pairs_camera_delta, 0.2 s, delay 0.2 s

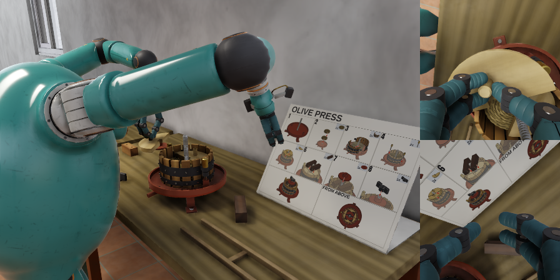R 179 -8 990, 37 80 47, -1 51 -86, 20, tips 0 -19 145, 12 18 146, -12 18 147. L -195 -21 1193, 3 96 26, 66 -22 72, 1, tips 0 9 145, 12 -11 146, -12 -8 146. Base. Camera 1338, -3 -95 -30

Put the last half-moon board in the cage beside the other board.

R: position x=+0 y=+0 z=+0 grip=+1 thumb thumb_x=+0 thumb_y=-1 thumb_z=+0 index index_x=+0 index_y=+0 index_z=+0 middle middle_x=+0 middle_y=+0 middle_z=+0 | L: position x=+32 y=+4 z=-34 rotation rx=-1.8 ry=-17.2 rz=-5.2 grip=-1 thumb thumb_x=+0 thumb_y=-15 thumb_z=-7 index index_x=+0 index_y=+13 index_z=-6 middle middle_x=+0 middle_y=+9 middle_z=-4 | base forward=+0 left=+0 turn_left=+0.0
